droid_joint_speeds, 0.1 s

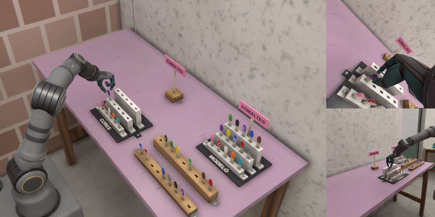R joints 1 25 51 96 -66 54 83, 496 269 121, 9 1 -100, 99 -8 9, 7, tips 13 25 104, 13 52 106, 6 37 57. Torso joints 452. Base. Camera -12 -828 1046, 44 61 -66, 81 -58 0

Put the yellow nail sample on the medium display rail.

[0.84, -1.00, 0.32, 0.67, 0.89, -0.44, -0.51, 0.90, 0.000, 0.000, 0.000, 0.000, 0.000, 0.000, 0.000, 0.003, 0.019, 0.000, 0.000, 0.000, 0.00]
